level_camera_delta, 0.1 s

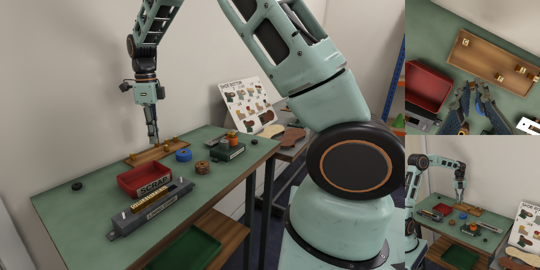R -177 248 642, -1 100 0, 1 0 100, 12. Base. Camera 343, -2 36 93, 100 5 0

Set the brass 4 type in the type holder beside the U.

R516486461499552499488 B500500500
